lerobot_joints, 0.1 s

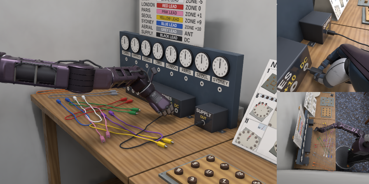R joints 81 26 -93 57 44 -65 140, 720 -209 28, 57 26 -78, 20 -96 -18, 2, tips 15 28 104, 14 49 106, 6 37 52, -9 36 47, -18 35 43. Torso joints 565. Base. Camera 92 -1223 492, 42 86 -31, 90 -44 0
{"j1.pos": 80.8, "j2.pos": 25.7, "j3.pos": -93.1, "j4.pos": 56.6, "j5.pos": 44.3, "j6.pos": -64.9, "j7.pos": 139.5, "grip.pos": 3, "thumb_x.pos": 14.7, "thumb_y.pos": 28.4, "thumb_z.pos": 104.0, "index_x.pos": 14.3, "index_y.pos": 48.6, "index_z.pos": 105.9, "middle_x.pos": 5.6, "middle_y.pos": 37.4, "middle_z.pos": 52.3, "ring_x.pos": -8.6, "ring_y.pos": 35.8, "ring_z.pos": 47.3, "little_x.pos": -18.2, "little_y.pos": 34.9, "little_z.pos": 43.1, "t1.pos": 564.7, "forward.pos": 0.0, "left.pos": 0.0, "turn_left.pos": 0.0}

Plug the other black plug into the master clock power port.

{"j1.pos": 80.9, "j2.pos": 25.7, "j3.pos": -92.8, "j4.pos": 55.4, "j5.pos": 45.3, "j6.pos": -63.4, "j7.pos": 136.4, "grip.pos": 0, "thumb_x.pos": 15.4, "thumb_y.pos": 41.5, "thumb_z.pos": 99.3, "index_x.pos": 16.0, "index_y.pos": 34.1, "index_z.pos": 100.2, "middle_x.pos": 5.5, "middle_y.pos": 37.5, "middle_z.pos": 52.3, "ring_x.pos": -8.9, "ring_y.pos": 35.3, "ring_z.pos": 46.9, "little_x.pos": -17.7, "little_y.pos": 34.2, "little_z.pos": 43.6, "t1.pos": 564.7, "forward.pos": 0.0, "left.pos": 0.0, "turn_left.pos": 0.0}
